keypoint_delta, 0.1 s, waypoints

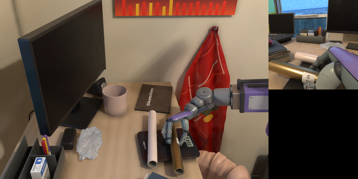R 153 657 728, -17 71 -68, -97 -26 -3, 29, tips 15 24 122, 21 68 123, 4 68 123, -13 64 120, -27 64 107. Camera 699, 0 51 86, 100 0 0

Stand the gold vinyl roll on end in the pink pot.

R500481500486495499513503500t501516496i500489498m501494498r500497500l500498500
